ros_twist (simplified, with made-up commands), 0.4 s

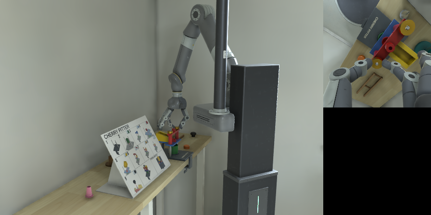R 440 103 168, 0 0 -100, 27 96 0, 22, tips 0 -24 175, 30 103 172, 0 21 177, -30 103 173. Base. Camera -1246 993 654, 89 -42 -19, -43 -90 0

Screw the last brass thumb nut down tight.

twist: {linear: {x: 0.000, y: 0.000, z: 0.000}, angular: {x: 0.00, y: 0.00, z: -1.02}}
gripper: {position: 0.007}
thumb: {thumb_x: 0.000, thumb_y: 0.000, thumb_z: 0.000}
index: {index_x: 0.000, index_y: -0.005, index_z: 0.003}
middle: {middle_x: 0.000, middle_y: 0.000, middle_z: 0.000}
ring: {ring_x: 0.000, ring_y: -0.013, ring_z: 0.003}
cmd_vel: {linear: {x: 0.000, y: 0.000}, angular: {z: 0.000}}
